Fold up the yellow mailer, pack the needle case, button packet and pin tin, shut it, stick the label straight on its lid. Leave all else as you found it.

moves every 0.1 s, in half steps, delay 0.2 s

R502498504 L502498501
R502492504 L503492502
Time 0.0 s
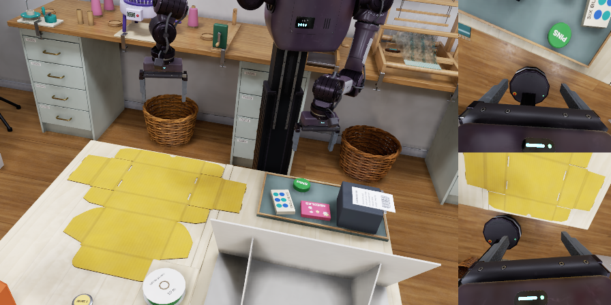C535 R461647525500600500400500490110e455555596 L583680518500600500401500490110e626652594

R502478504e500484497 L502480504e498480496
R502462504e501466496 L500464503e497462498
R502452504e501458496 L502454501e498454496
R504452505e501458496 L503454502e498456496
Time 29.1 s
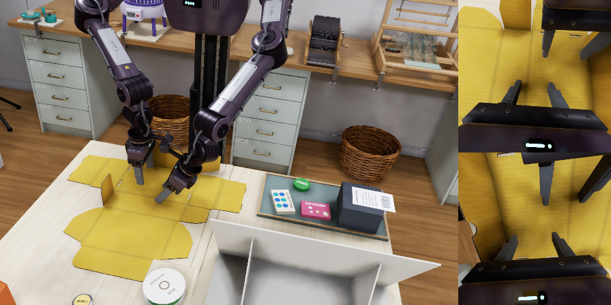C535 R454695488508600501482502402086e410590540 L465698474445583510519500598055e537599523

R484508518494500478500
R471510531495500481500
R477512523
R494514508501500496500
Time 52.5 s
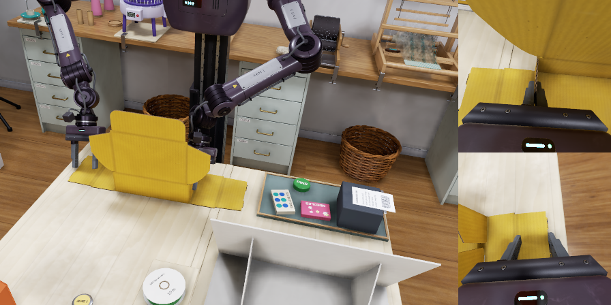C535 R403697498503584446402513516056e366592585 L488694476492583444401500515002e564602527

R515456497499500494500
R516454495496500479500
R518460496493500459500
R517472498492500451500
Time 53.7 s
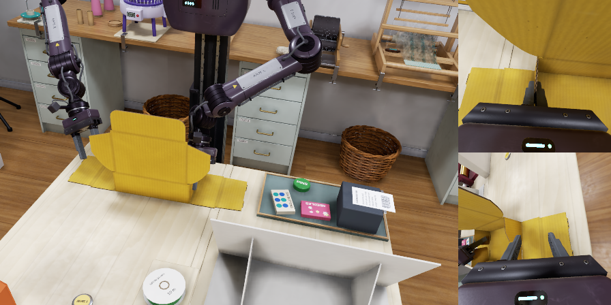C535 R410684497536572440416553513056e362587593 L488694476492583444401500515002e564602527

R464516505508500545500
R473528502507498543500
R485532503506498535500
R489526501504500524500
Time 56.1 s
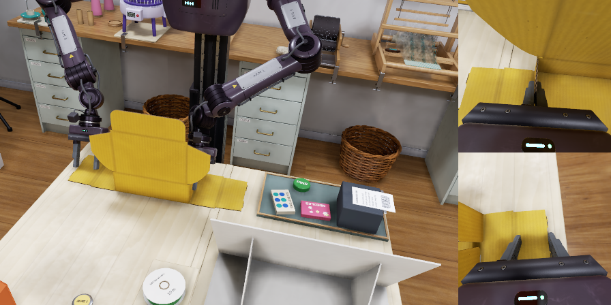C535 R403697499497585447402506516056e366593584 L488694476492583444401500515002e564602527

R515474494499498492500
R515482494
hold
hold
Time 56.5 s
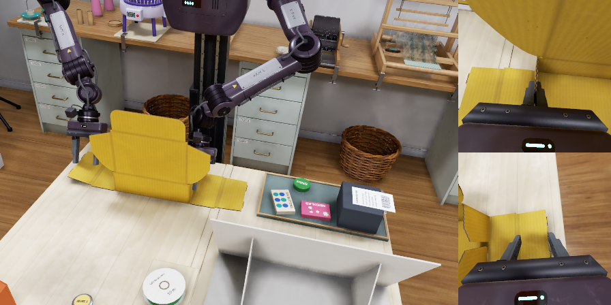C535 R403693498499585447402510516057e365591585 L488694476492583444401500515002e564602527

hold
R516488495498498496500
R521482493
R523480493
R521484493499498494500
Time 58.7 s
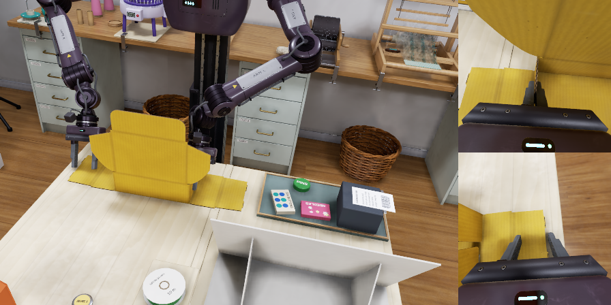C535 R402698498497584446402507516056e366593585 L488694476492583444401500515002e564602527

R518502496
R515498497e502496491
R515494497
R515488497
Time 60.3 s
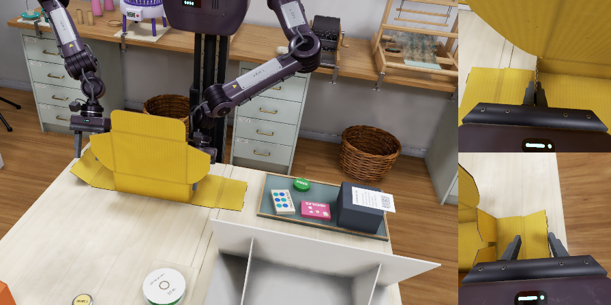C535 R406688498497585447402507517057e365590585 L488694476492582444401500515002e564602527

R523484493495498468500
R524484496494498462500
R521484496492498461500
R517484498492498461500
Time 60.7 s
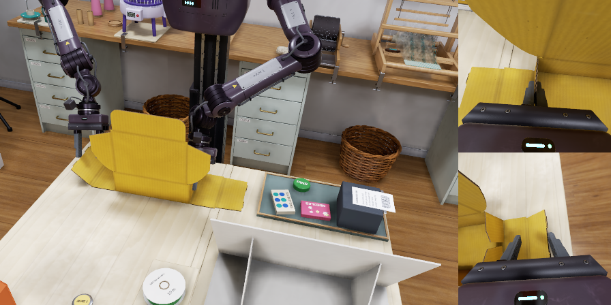C535 R408686497511582444404524516056e363588589 L488694476492582444401500515002e564602527

R511486499494498465500
R508492499496498476500
R507496498499500489500
hold
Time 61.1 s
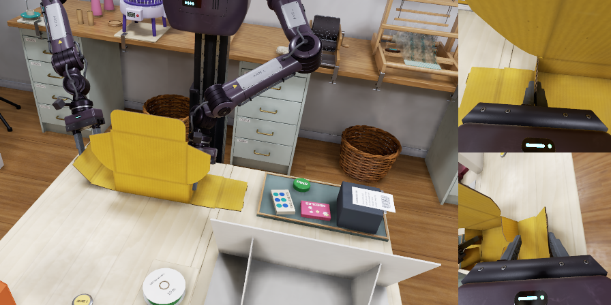C535 R410683497531575441413547514056e362587593 L488694476492583444401500515002e564602527

hold
hold
R494498501500498513460
R489496501503498525460
R496494499505500526460
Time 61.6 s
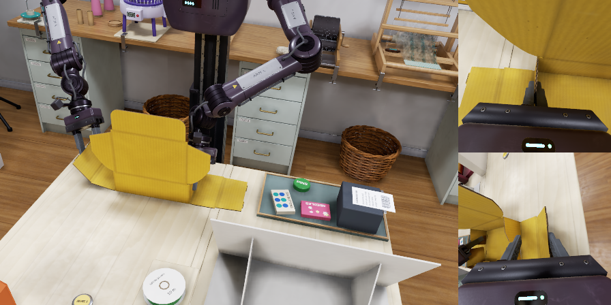C535 R410683497531575441413547514056e361587593 L488694476492583444401500515002e564602527

R507494498504502521500e503494480
R510498497502500514460
R510498497503498510470
R508494499502500507500
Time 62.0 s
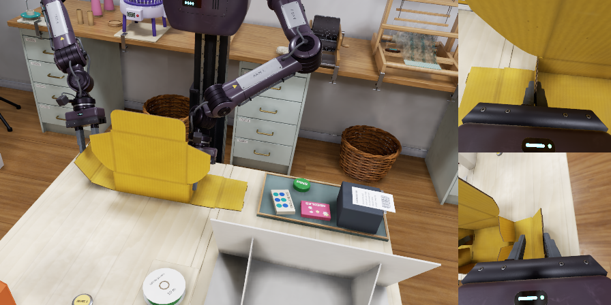C535 R409682497517580443406531515023e362586591 L488694476492583444401500515002e564602527

R508488499501500506500
R514476498501500511500
R524464496504500518500
R538458494504498521500
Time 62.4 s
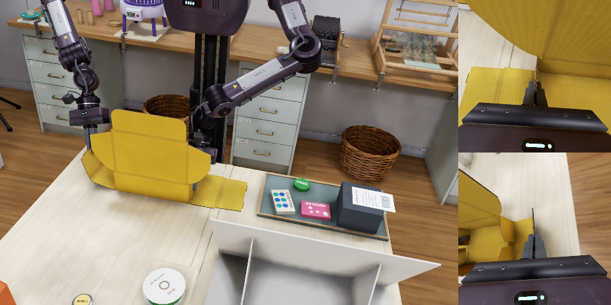C535 R411680497513582444405525516002e362586589 L488694476491583444401499515002e565602527

R550456491504498524500
R564462489505498526500
R571470487505496526500
R564480489506496522500
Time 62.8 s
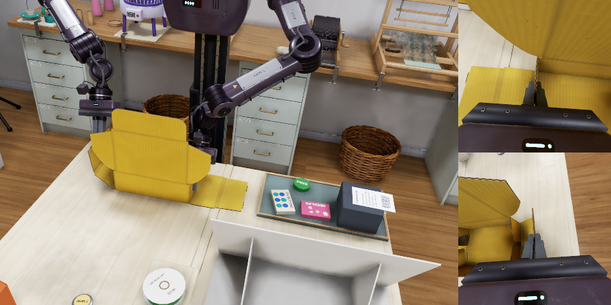C535 R421670495495585447402505517002e367587577 L488694476492583444401500515002e564602527

R550490491502498517500e550510432
R529498495501498508500
hold
hold
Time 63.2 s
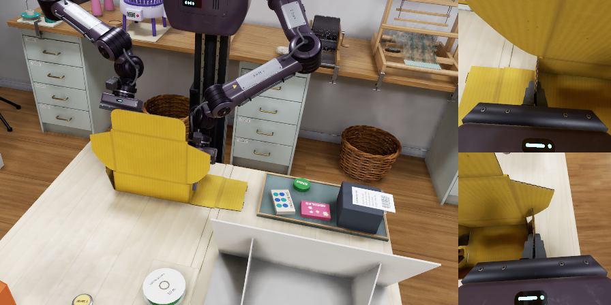C535 R431666494483584449402491517002e377590563 L488694476491583444401500515002e564602527

hold
R499500502499498494538
R492494504498498486500
R475490506495498468500
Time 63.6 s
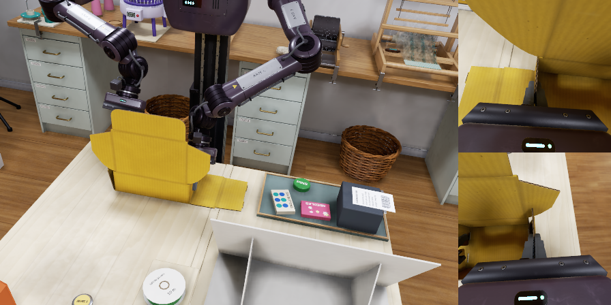C535 R431666493484585449402491517002e376590563 L488694476491583444401500515002e564602527

R454490510492498451500
R421498514491498440500
R395512515489498433500
R387528516486498436500
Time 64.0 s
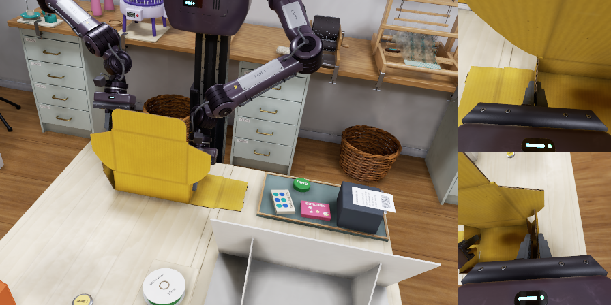C535 R424665495507584446403519517029e363584587 L488694476491583444401499515002e564602527

R398542514487500445500
R440562509491500453500
R488574503494500462500
R539566495496500479500e515546464
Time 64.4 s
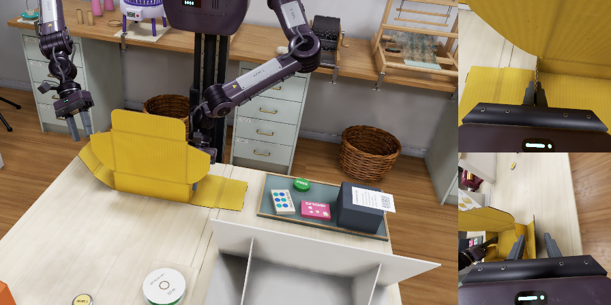C535 R401672498542568439421560513040e359583601 L488694476492583444401500515002e564602527

R575548488
R589522483
R588506487
R571486490
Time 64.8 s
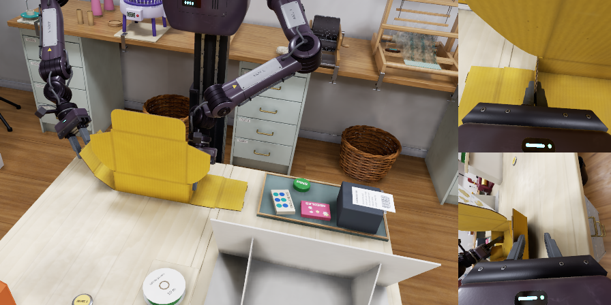C535 R411685497551560438430571511040e363592594 L488694476492583444401500515002e564602527

R557474491
R550472491
R547476488
R542488485501500508500
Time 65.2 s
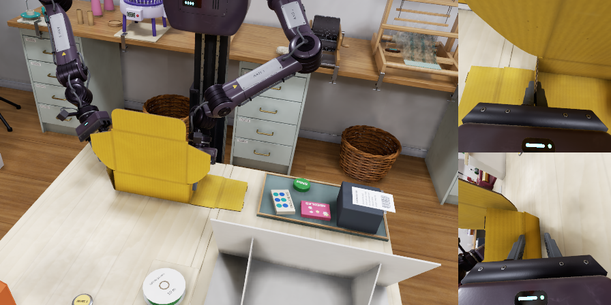C535 R425682495550560438430570511039e364593591 L488694476491583444401499515002e564602527

R536500483504500518500e511504466
R530508478504498534500e517504452
R522518474509498550500e525506438
R515530471512500563500e537512423
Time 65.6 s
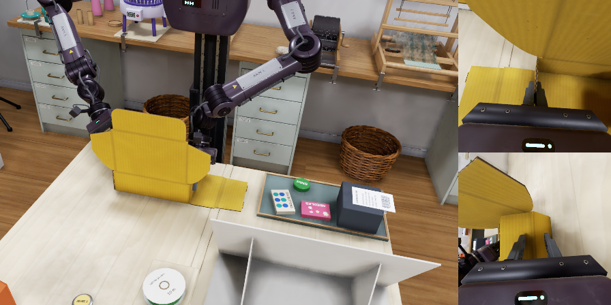C535 R434680491542568439421560512040e366594585 L488694476492583444401500515002e564602527

R505536471511502567500e552518414
R498540476511502561500e562522417
R498538480509500550500
R497524490507500531500
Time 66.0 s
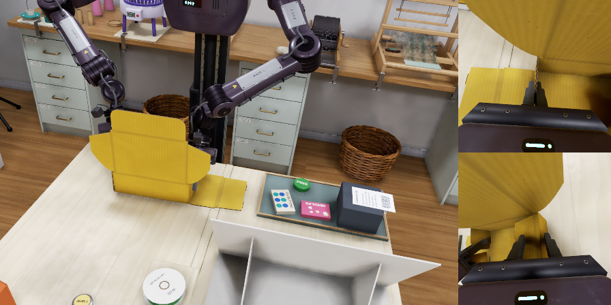C535 R436685486510582444404522515040e376597568 L488694476491583444401500515002e564602527

R497508498
hold
hold
R488512496501500506468
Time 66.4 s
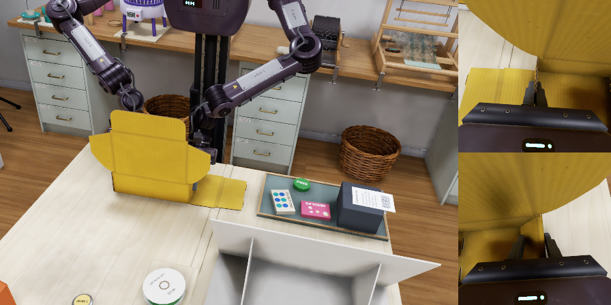C535 R436689484495585447401504515040e381599563 L488694476491583444401500515002e564602527

R479522494501500508500
R479524491
R485522491
R492516494
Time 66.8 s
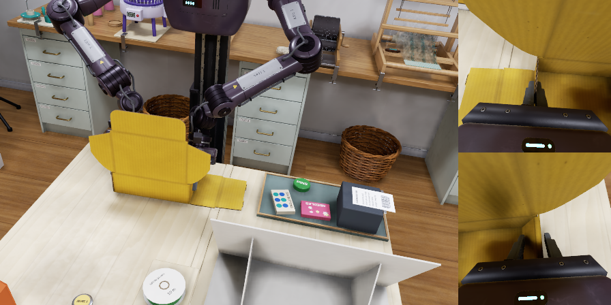C535 R433692483492585448401500515040e382600562 L488694476491583444401500515002e564602527

R487514500
R487512500 L504520505
R492510501 L504516505
L502514504
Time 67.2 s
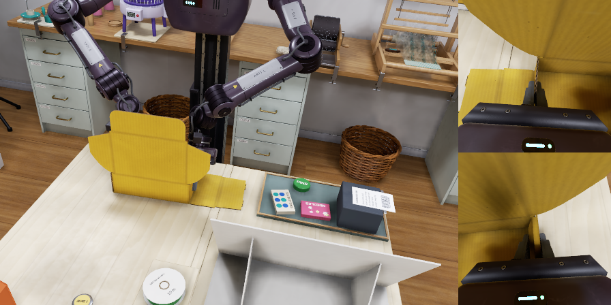C535 R433693482494584447401503515014e382600563 L488694476491583444401500515002e564602527

R500512500 L502510507
R500520500502502501497
R500530500502502501505
R500538500500502500507
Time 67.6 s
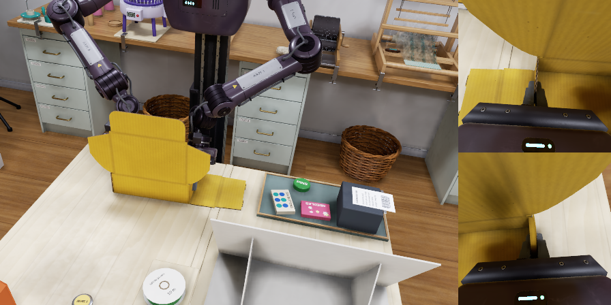C535 R432693482492585447401500515010e382600563 L488694476491583446401500515002e564602527

R500538503
R500536503503502500505
R500538503e515510491
hold
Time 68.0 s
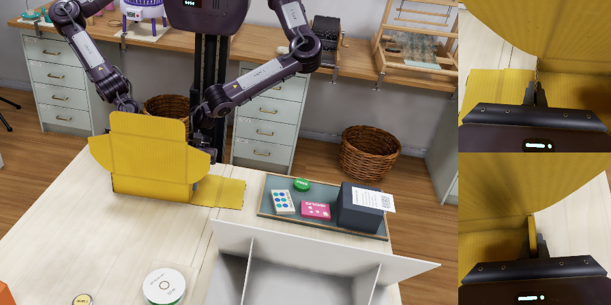C535 R432696482492585448401500515010e384602562 L488694476491583445401500515002e564602527

hold
hold
hold
hold
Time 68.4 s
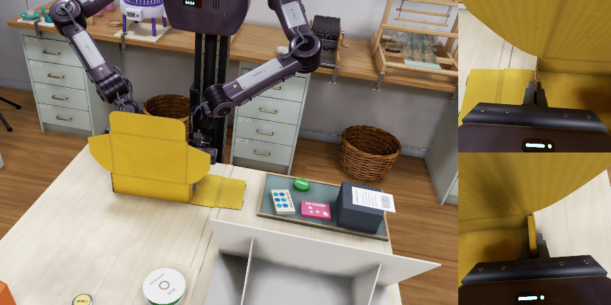C535 R432697482492585449401500515009e384601561 L488694476491583445401500515002e564602527

R501528498497498500500 L501510506506500499540
R501522496497496500500 L501508506506500499540
R501518496 L501500506506502499540
R501514496497496500500 L502488507506502499540
L498460509503498502540
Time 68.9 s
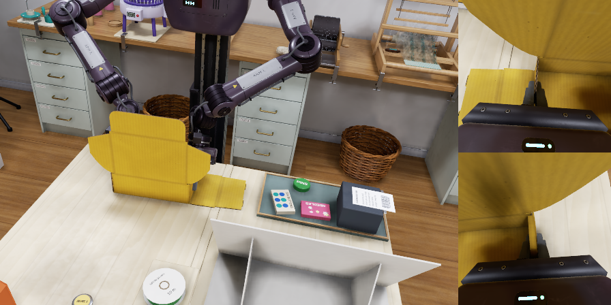C535 R432697482493586449401500514009e384601561 L488694477491584447401500516021e564602527

R501512498 L500438520502496504528e523482500
L510422526501496506500e536476503
L526420525499498507500e551474509
L560450511501498506500e571472520
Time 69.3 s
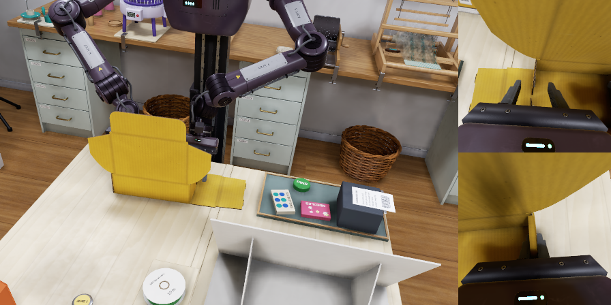C535 R432697481493586449401500513009e384601561 L489682481490584447401497514056e570599528

L591484494502498504500e584470532
L605506488502500504500e585470543
L603518488502500504500e576472546
L587542489502500501500
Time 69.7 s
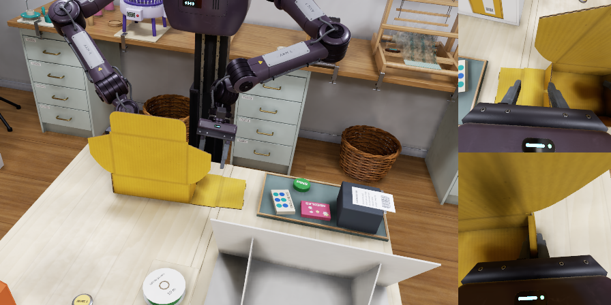C535 R432697481493586449401500513009e384601561 L506676481487584448401493513056e588592535

L567564491
L541568496
L517556498
L503534500
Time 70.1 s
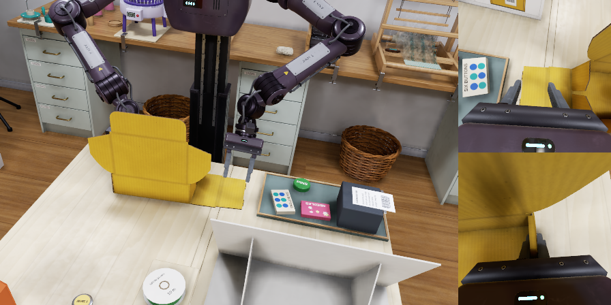C535 R432697481493586449401499513009e384601561 L522688479486585448401492513056e595592541

L500514503
L499504502
L500500500
hold
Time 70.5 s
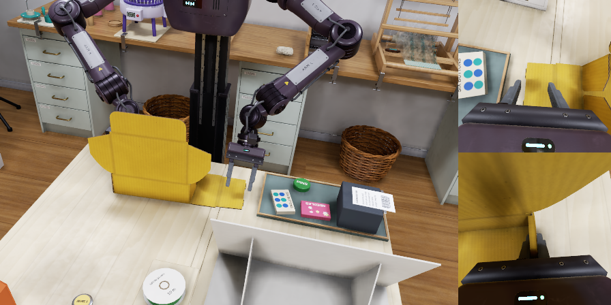C535 R432697481493586449401499513009e384601561 L522693479486584448401492513056e594594541

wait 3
L497498500
L496498502
hold
hold
